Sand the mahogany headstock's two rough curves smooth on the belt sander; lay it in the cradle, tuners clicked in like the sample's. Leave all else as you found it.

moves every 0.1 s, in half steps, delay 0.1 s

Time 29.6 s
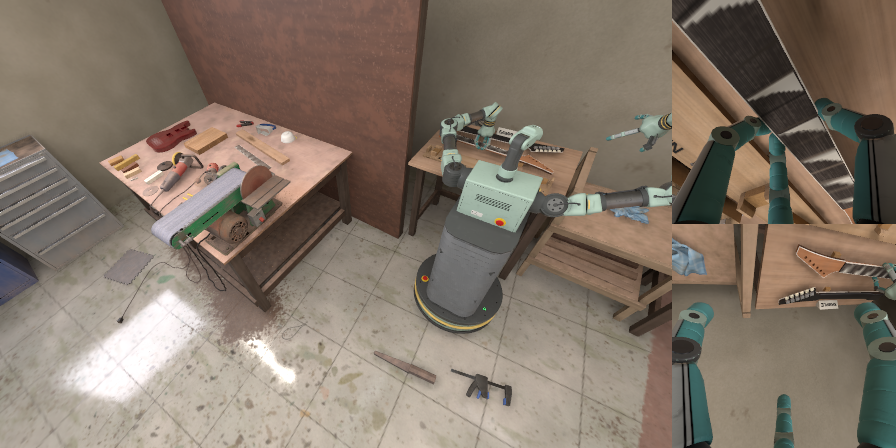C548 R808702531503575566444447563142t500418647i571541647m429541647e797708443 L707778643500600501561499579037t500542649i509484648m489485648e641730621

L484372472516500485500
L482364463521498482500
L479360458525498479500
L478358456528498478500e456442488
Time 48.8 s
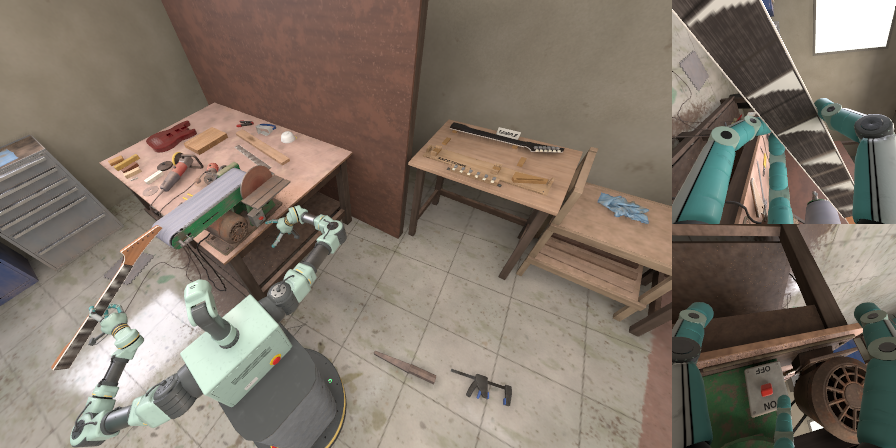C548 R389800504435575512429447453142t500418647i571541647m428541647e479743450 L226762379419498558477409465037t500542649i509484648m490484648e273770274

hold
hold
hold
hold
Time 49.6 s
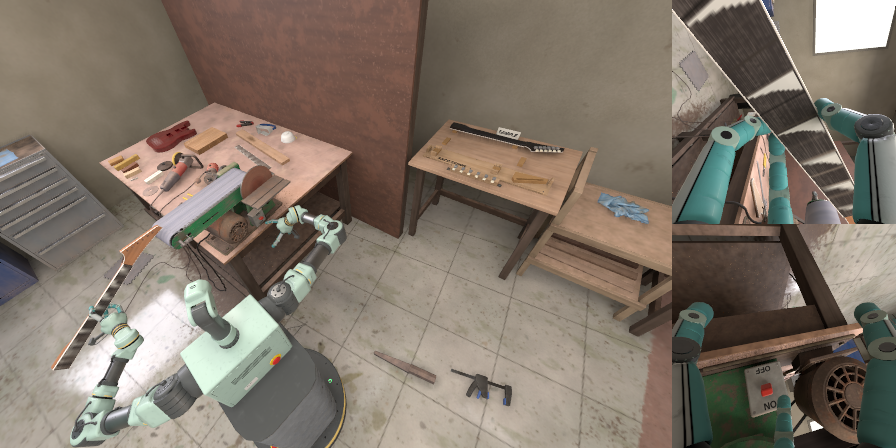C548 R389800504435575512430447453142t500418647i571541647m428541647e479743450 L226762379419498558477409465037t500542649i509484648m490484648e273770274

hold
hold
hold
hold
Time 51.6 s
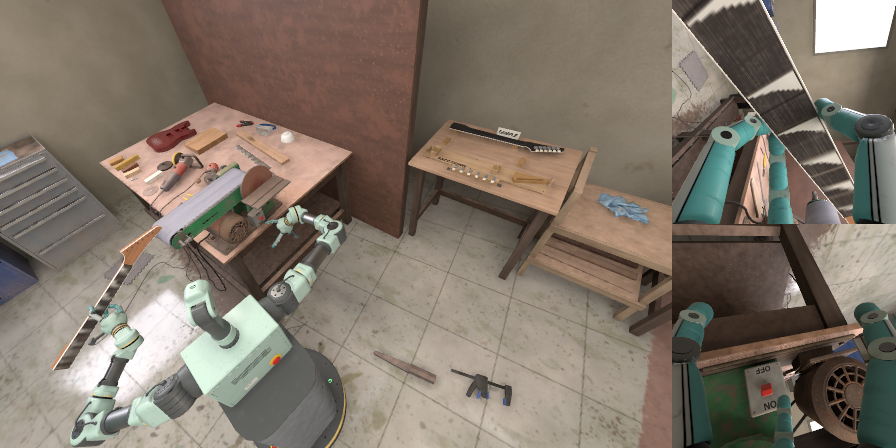C548 R389800504435575512430447453142t500418647i571541647m428541647e479743450 L226762379419498558477409465037t500542649i509484648m490484648e273770274

hold
hold
hold
hold
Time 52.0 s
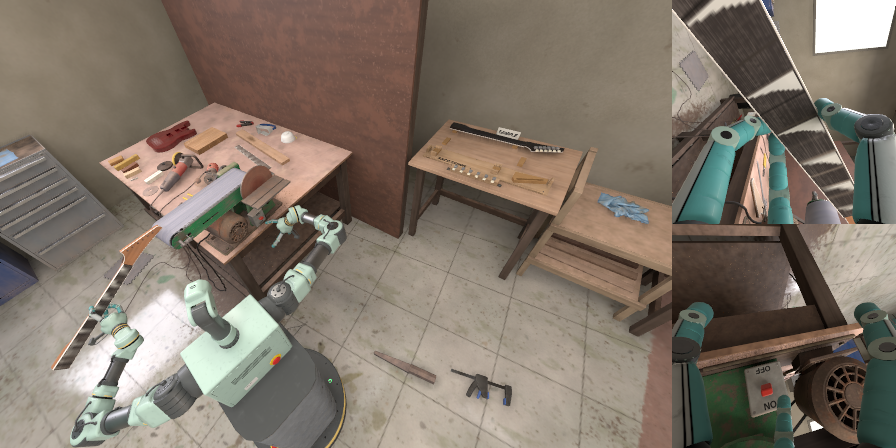C548 R389800504435575512430447453142t500418647i571541647m428541647e479743450 L226762379419498558477409465037t500542649i509484648m490484648e273770274

hold
hold
hold
hold
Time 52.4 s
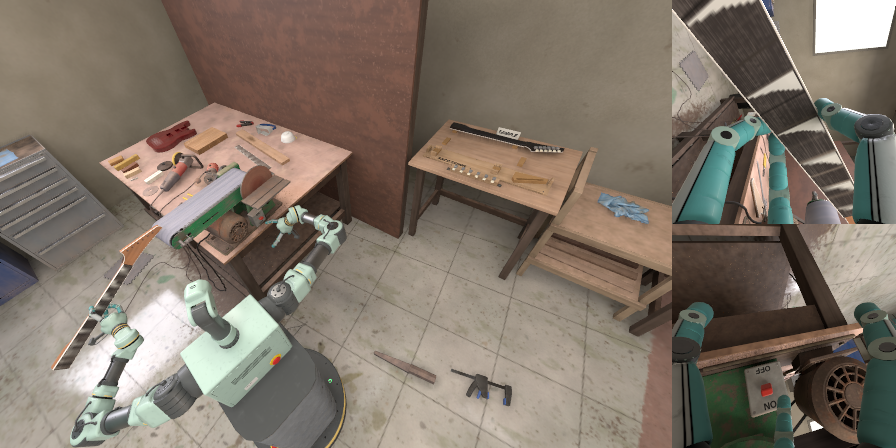C548 R389800504435575512430447453142t500418647i571541647m428541647e479743450 L226762379419498558477409465037t500542649i509484648m490484648e273770274

hold
hold
hold
hold
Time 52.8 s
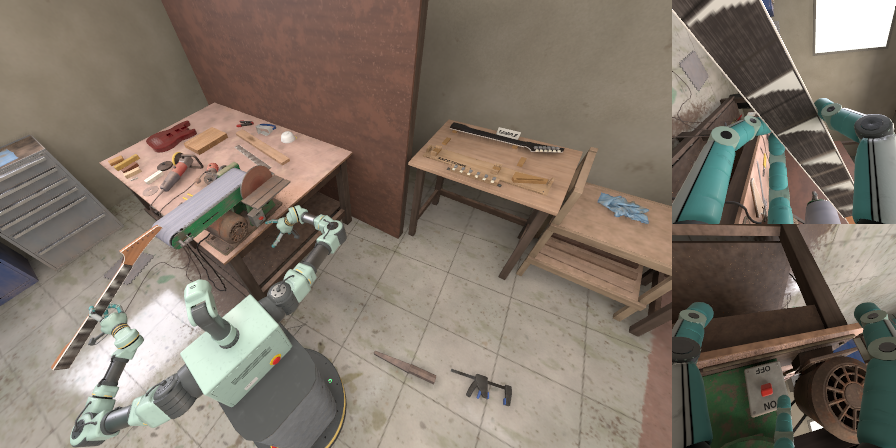C548 R389800504435575512430447453142t500418647i571541647m428541647e479743450 L226762379419498558477409465037t500542649i509484648m490484648e273770274

hold
hold
hold
hold
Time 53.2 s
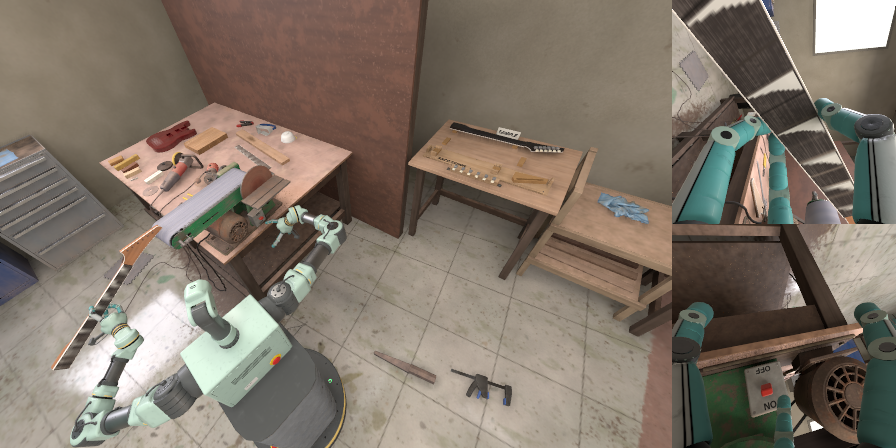C548 R389800504435575512430447453142t500418647i571541647m428541647e479743450 L226762379419498558477409465037t500542649i509484648m490484648e273770274

hold
hold
hold
R489478487504496499500
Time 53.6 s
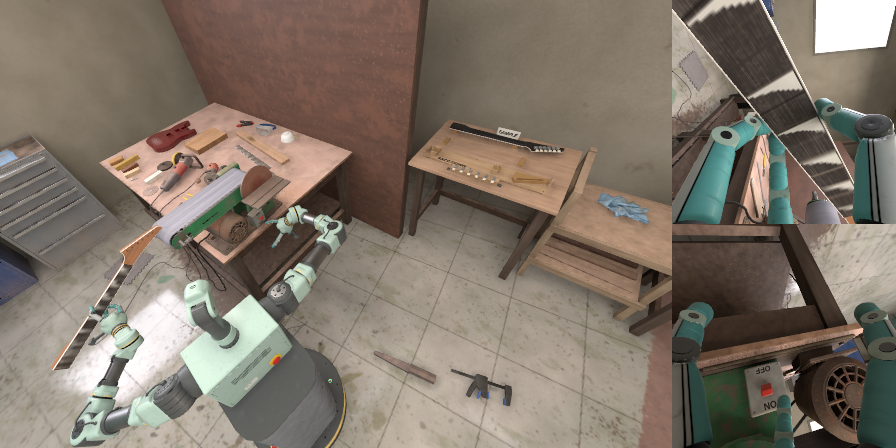C548 R389800504435575512430447453142t500418647i571541647m428541647e479743450 L226762379419498558477409465037t500542649i509484648m490484648e273770274

R475458476511492496500
R454428460518486494500
R442410449523484491500
R429396442527480490500e474472516 Le499500504
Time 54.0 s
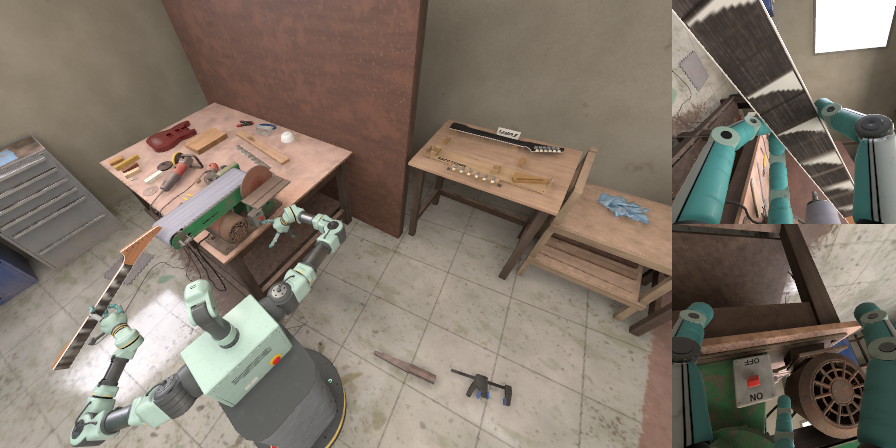C548 R385794500436576514431451446142t500418647i571541647m428541647e479742450 L226762379419498558477409465037t500542649i509484648m490484648e273770274

R426392438527480490500
R424390437529478490500
R424390437529478490500
R424390437529478490500
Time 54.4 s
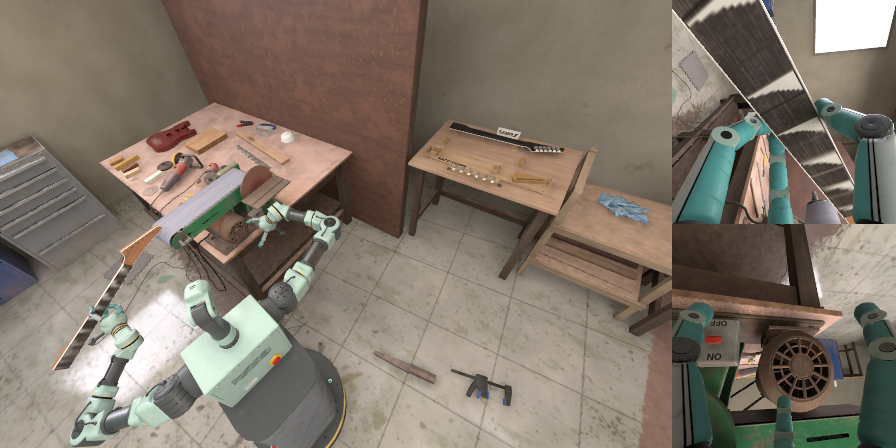C548 R373777491439577518435464432142t500418647i571541647m428541647e475737452 L226762379419498558477409465037t500542649i509484648m490484648e273770274

R422392437529478490500
R422394439529478492500
R420394438529478492500e421440523
R420396438529478492500
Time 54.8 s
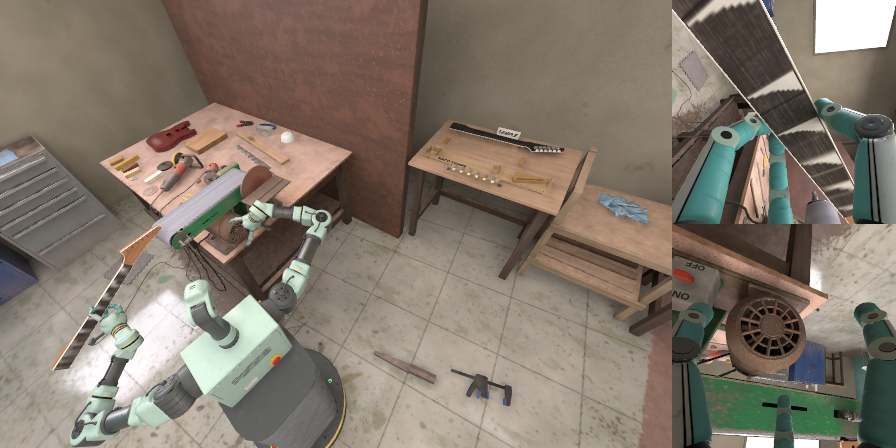C548 R360760481440577523443479420142t500418647i571541647m428541647e465731456 L226762379419498558477409465037t500542649i509484648m490484648e273770274

R418396438529476492500
R418398438529476492500
R416398439530476493500
R416398439530478495500
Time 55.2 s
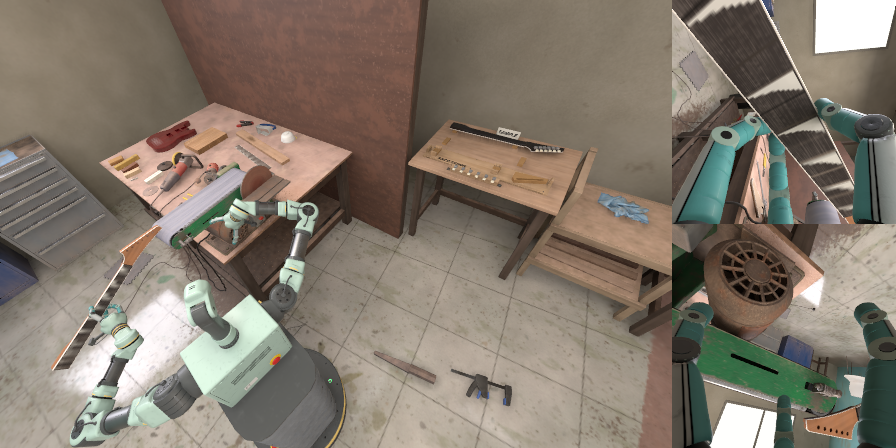C548 R345742471440575528455497411142t500418647i571541647m428541647e448717459 L226762379419498558477409465037t500542649i509484648m490484648e273770274

R413400441530478495500
R411402440530476495500e402422479
R409404440530476495500e404422473
R409408440530476497500e405426467
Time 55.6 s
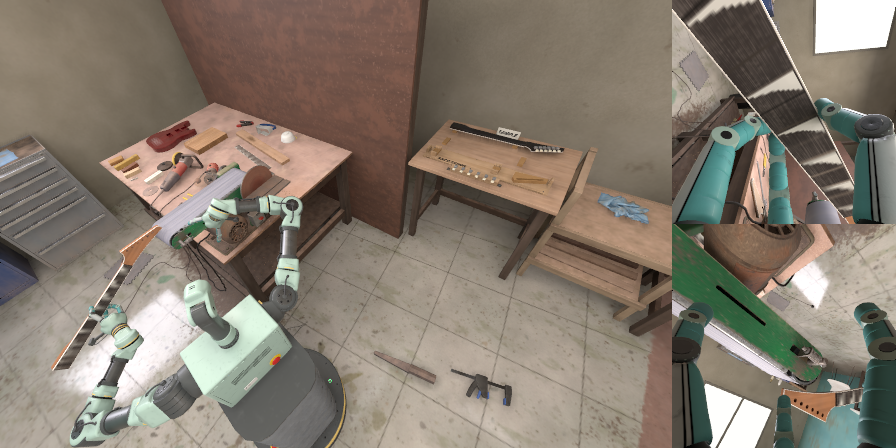C548 R333728463439572532465512407142t500418647i571541647m428541647e437708457 L226762379419498558477409465037t500542649i509484648m490484648e273770274

R407410441529476499500
R405412443531474499500
R402414444531474499500
R398418445531474501500
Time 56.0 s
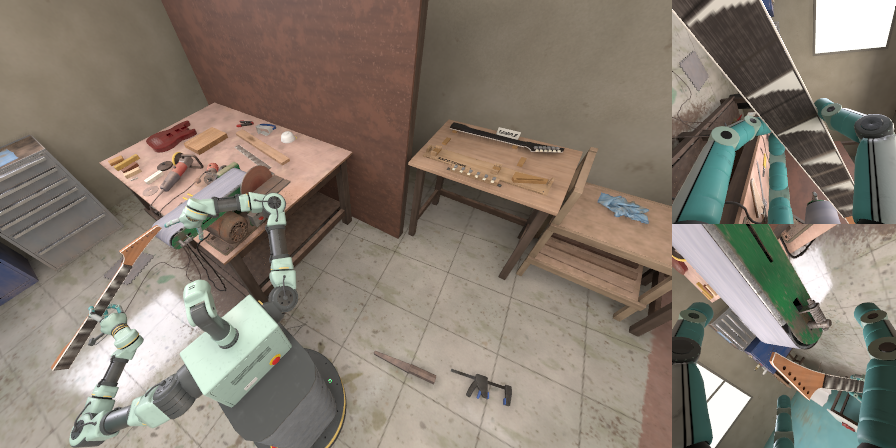C548 R317714453436568535478528406142t500418647i571541647m428541647e422696452 L226762379419498558477409465037t500542649i509484648m490484648e273770274

R395420447530474503500
R391426448530474505500 L504498499
R388432451530472505500 L506502501500498500500
R385440455529472507500 L505508503500498498500
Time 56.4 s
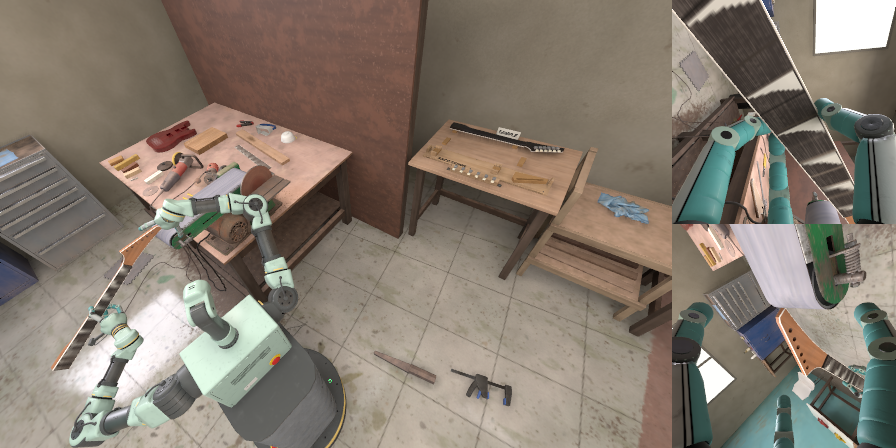C548 R299702445430562536492543410142t500418647i571541647m428541647e407689444 L226762379419498558477409465037t500542649i509484648m490484648e273770274

R381448458529470509500 L505510503
R376460461526470512500 L505510503500498498500
R372472466525468516500 L505508503
R373488472522470520500 L507508504500498498500
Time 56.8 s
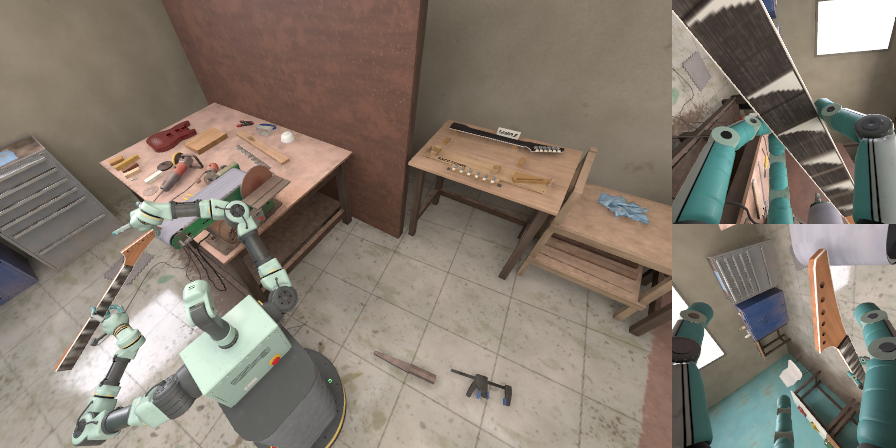C548 R279694438422553532504556417142t500418647i571541647m428541647e391687435 L226765379418499557476410465037t500542649i509484648m490484648e273772275

R379504482518472519500 L505508503
R403518492512478517500 L505504503500498500500
R432530501507486512500 L504500501500498500500
R461536507504492507500
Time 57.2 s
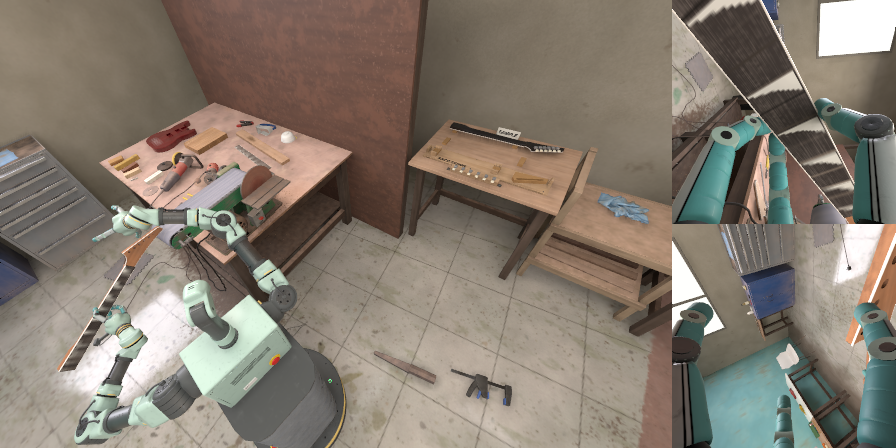C548 R259695435413543525511564424142t500418647i571541647m428541647e377694429 L226767380417500556476410465037t500542649i509484648m490484648e274773276

R479538510
R490532508
R497524503 L504494501
R502518500 L504498501
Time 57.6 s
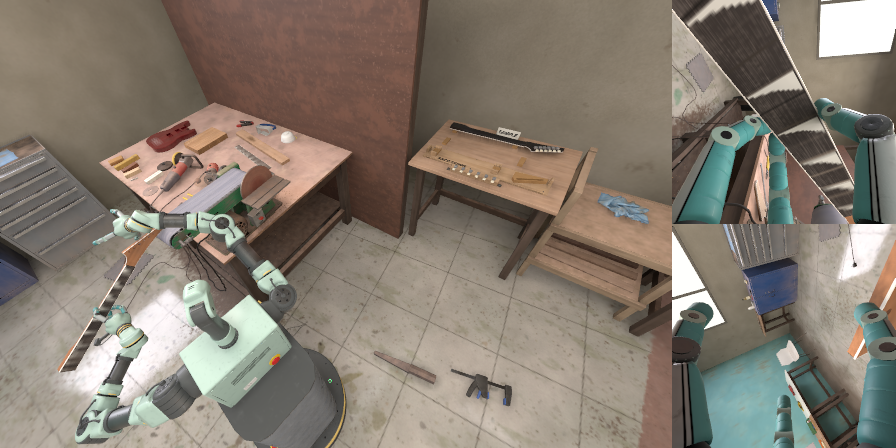C548 R255701436412541523511566425142t500418647i571541647m428541647e373700430 L227767380417500556476410465037t500542649i509484648m490484648e274773277

R506514499 L504500501
R506512499 L506500501
R506512499
hold
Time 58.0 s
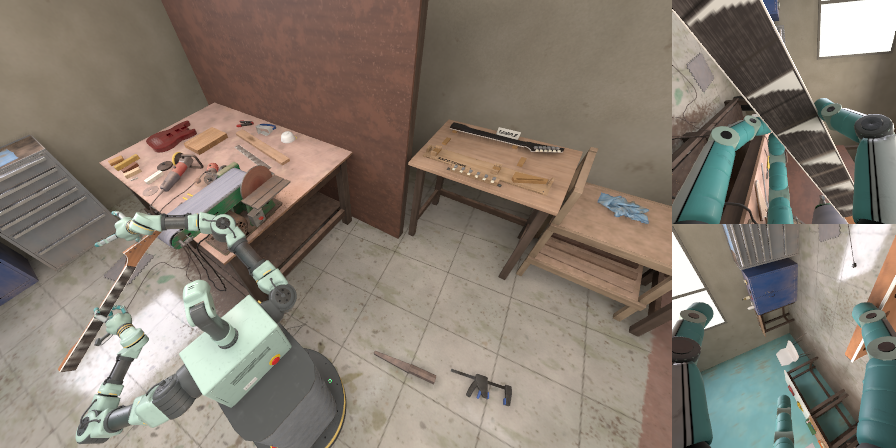C548 R255703436412541523511566425142t500418647i570539647m428541647e374702431 L227768380417501556476410465037t500542649i510484648m490484648e274774277

Ri502503499
Ri504505498
Ri505507497
hold
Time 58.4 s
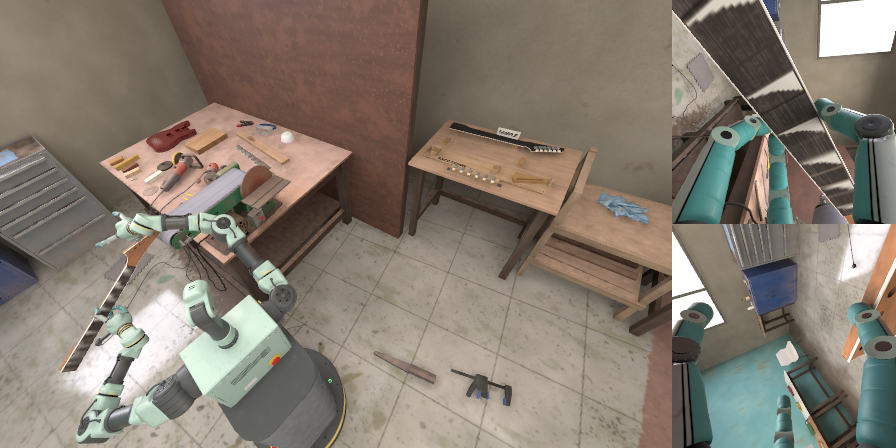C548 R255704436412541523511566426142t500418647i568537648m428541647e374702431 L227768380417501556476410465037t500542649i509484648m490484648e274774277

Ri506508496
Ri507509496
Ri507510496
R503502503i508510495 L504494501
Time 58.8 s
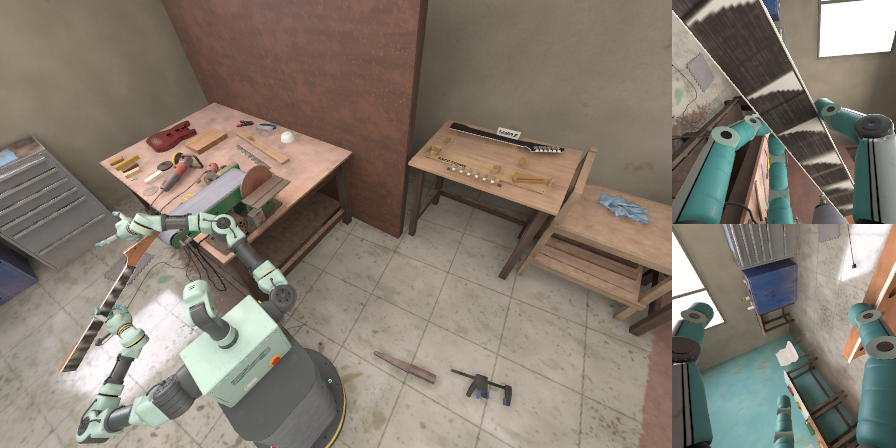C548 R255704436412541523511566426142t500418647i568538648m428541647e374702431 L227768380417501556476410465037t500542649i509484648m490484648e274774277

R505504505i508510495 L505492503
R507504506i509510494 L507492506
R508504508i509510494 L506492508
R508504508i510511494 L506492508
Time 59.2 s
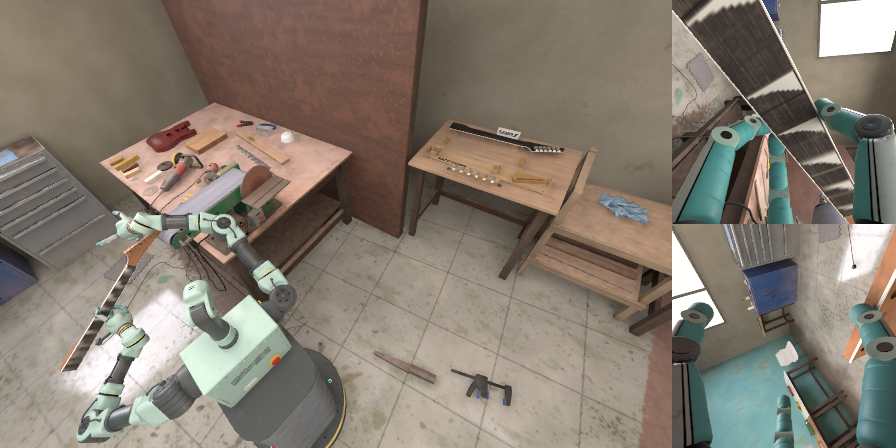C548 R255703437412541523511566426142t500418647i568539648m428541647e374702431 L227768381417501556476410465037t500542649i509484648m490484648e274774277

R508504508 L506492508
R506504508i511511494 L506492508
R506504508i511511493 L509492506
R506504508i512511492 L509492506
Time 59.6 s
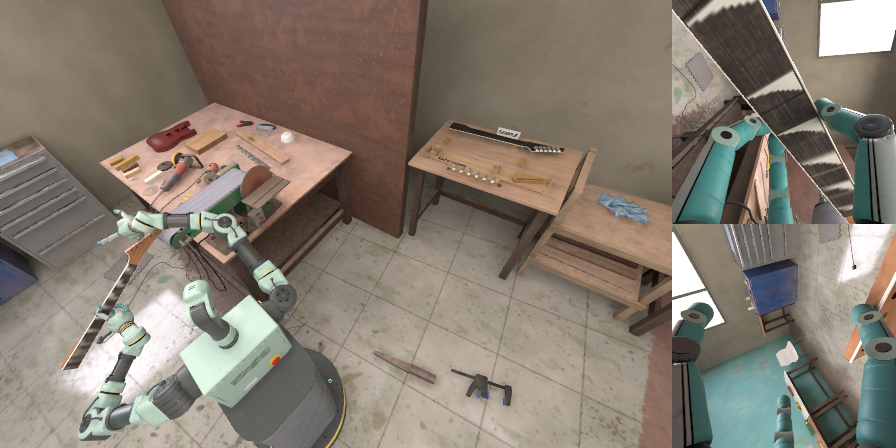C548 R256703438412541523511566426142t500418647i568540648m428541647e375702432 L228767382417500556476410465037t500542649i509484648m490484648e274774279

R506506508i512511492 L509492506
R509506506i512511492 L506492508
R509506506i512511492 L506492508
R508506508i513511492 L506492508
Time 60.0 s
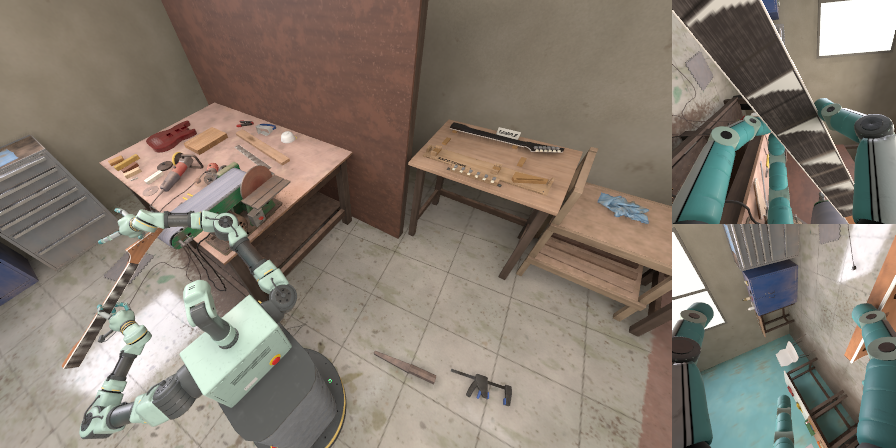C548 R257702439412541523511566426142t500418647i569540647m428541647e375702433 L229767383417500556476410465037t500542649i509484648m490484648e274775280

R506506508i513512492 L507492506
R506506508 L507492506
R506506508i513512492 L507492506
R506506510 L506492508
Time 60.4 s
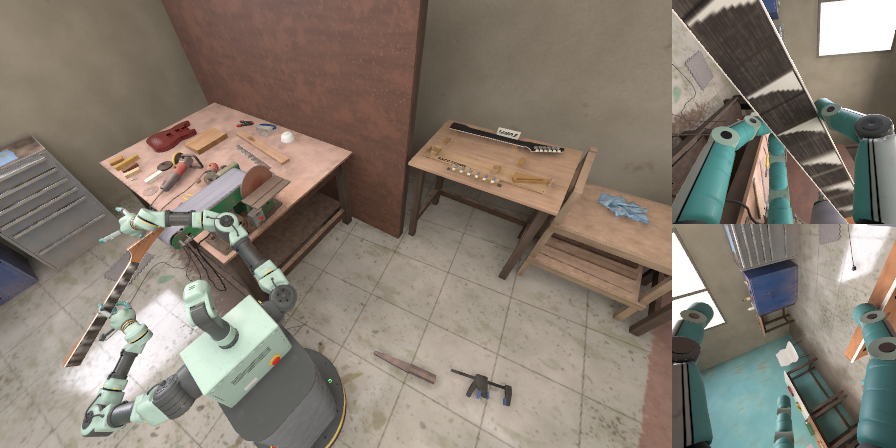C548 R258702440412541523511566426142t500418647i570540647m428541647e376702433 L230767384417500556476410465037t500542649i509484648m490484648e274775282

R506506510i514512491 L506490508
R506508510 L506490508
R506508508 L507492506
hold
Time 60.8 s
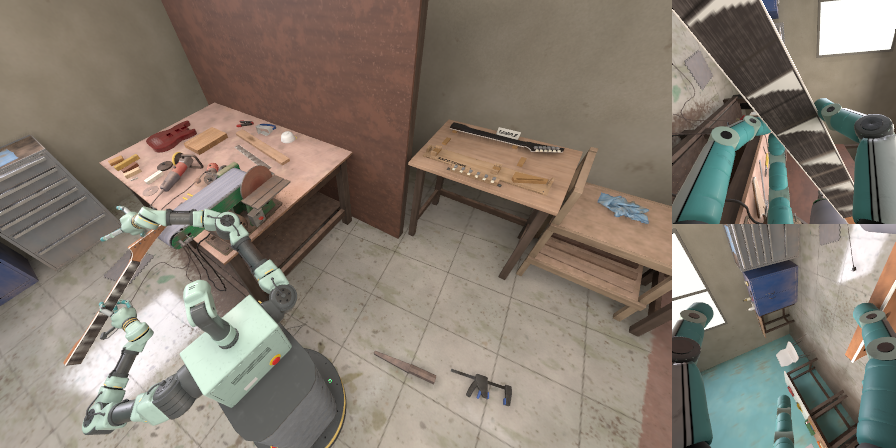C548 R259701442412541523511566426142t500418647i570541647m428541647e377701434 L231766386417500556476410465037t500542649i509484648m490484648e274776283

R503510503 L504494501
hold
Ri514512490
hold
